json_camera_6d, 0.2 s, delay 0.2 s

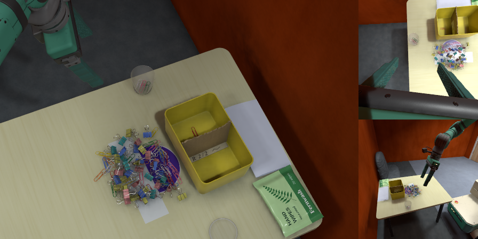R -175 -124 1160, 25 31 92, 24 90 -36, 102. Camera 1224, 7 -45 -89
{"arm": {"position": [-0.175, -0.124, 1.160], "rotation": [0.939, -0.311, -0.147, 0.241, 0.900, -0.363], "gripper": 0.102}}

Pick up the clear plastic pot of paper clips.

{"arm": {"position": [-0.147, -0.127, 1.249], "rotation": [0.883, -0.406, -0.234, 0.303, 0.876, -0.374], "gripper": 0.093}}
